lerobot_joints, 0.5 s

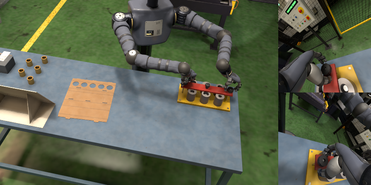R joints 82 2 -78 60 112 -84 -71, 509 106 119, -1 0 -100, -61 80 1, 50, tips 15 14 124, 24 79 126, 7 79 125, -10 40 66, -22 39 60. L joints 85 39 -83 73 50 -107 109, 637 366 120, 0 0 -100, -15 -99 0, 50, tips 15 -14 125, 24 -79 126, 7 -79 125, -10 -40 66, -21 -39 59. Torso joints 687. Base. Camera 1678 -592 1371, -66 22 -72, 27 96 5
{"right_j1.pos": 81.9, "right_j2.pos": 1.7, "right_j3.pos": -77.7, "right_j4.pos": 59.7, "right_j5.pos": 112.2, "right_j6.pos": -83.7, "right_j7.pos": -70.9, "right_grip.pos": 53, "right_thumb_x.pos": 14.8, "right_thumb_y.pos": 13.9, "right_thumb_z.pos": 124.4, "right_index_x.pos": 24.1, "right_index_y.pos": 79.3, "right_index_z.pos": 125.6, "right_middle_x.pos": 6.5, "right_middle_y.pos": 79.4, "right_middle_z.pos": 125.5, "right_ring_x.pos": -10.2, "right_ring_y.pos": 39.9, "right_ring_z.pos": 66.0, "right_little_x.pos": -21.5, "right_little_y.pos": 39.0, "right_little_z.pos": 59.8, "left_j1.pos": 84.7, "left_j2.pos": 39.2, "left_j3.pos": -83.1, "left_j4.pos": 73.1, "left_j5.pos": 50.3, "left_j6.pos": -106.7, "left_j7.pos": 109.1, "left_grip.pos": 53, "left_thumb_x.pos": 15.2, "left_thumb_y.pos": -13.9, "left_thumb_z.pos": 124.6, "left_index_x.pos": 23.9, "left_index_y.pos": -79.3, "left_index_z.pos": 125.5, "left_middle_x.pos": 6.5, "left_middle_y.pos": -79.3, "left_middle_z.pos": 124.9, "left_ring_x.pos": -9.6, "left_ring_y.pos": -40.3, "left_ring_z.pos": 66.1, "left_little_x.pos": -21.4, "left_little_y.pos": -39.2, "left_little_z.pos": 59.4, "t1.pos": 687.2, "forward.pos": 0.0, "left.pos": 0.0, "turn_left.pos": 0.0}

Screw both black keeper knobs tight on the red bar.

{"right_j1.pos": 82.0, "right_j2.pos": 2.0, "right_j3.pos": -77.9, "right_j4.pos": 60.5, "right_j5.pos": 111.7, "right_j6.pos": -83.1, "right_j7.pos": -70.1, "right_grip.pos": 33, "right_thumb_x.pos": 14.8, "right_thumb_y.pos": 25.9, "right_thumb_z.pos": 124.4, "right_index_x.pos": 24.1, "right_index_y.pos": 67.3, "right_index_z.pos": 125.6, "right_middle_x.pos": 6.5, "right_middle_y.pos": 67.4, "right_middle_z.pos": 125.5, "right_ring_x.pos": -10.3, "right_ring_y.pos": 39.8, "right_ring_z.pos": 66.0, "right_little_x.pos": -21.5, "right_little_y.pos": 39.1, "right_little_z.pos": 59.6, "left_j1.pos": 84.5, "left_j2.pos": 39.7, "left_j3.pos": -83.0, "left_j4.pos": 73.8, "left_j5.pos": 50.2, "left_j6.pos": -106.2, "left_j7.pos": 109.1, "left_grip.pos": 33, "left_thumb_x.pos": 15.2, "left_thumb_y.pos": -25.9, "left_thumb_z.pos": 124.6, "left_index_x.pos": 23.9, "left_index_y.pos": -67.3, "left_index_z.pos": 125.5, "left_middle_x.pos": 6.5, "left_middle_y.pos": -68.3, "left_middle_z.pos": 125.9, "left_ring_x.pos": -9.6, "left_ring_y.pos": -40.4, "left_ring_z.pos": 66.3, "left_little_x.pos": -21.2, "left_little_y.pos": -39.2, "left_little_z.pos": 59.4, "t1.pos": 687.2, "forward.pos": 0.1, "left.pos": 0.0, "turn_left.pos": 0.0}
